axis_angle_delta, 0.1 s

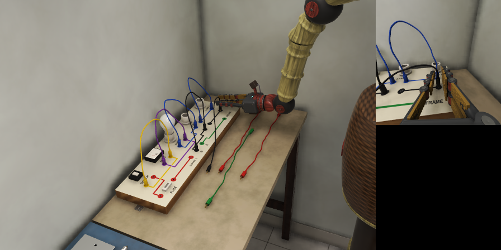R 718 -238 82, 98 -9 -20, -9 -100 0, 19. Base. Camera 145 1004 878, 43 -71 -55, -88 -46 -9

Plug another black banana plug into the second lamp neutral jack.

position: 0.0 0.0 0.0; rotation: 0.45 0.89 -0.08 0.2; gripper: 0.7
base: 0.0 0.0 0.0
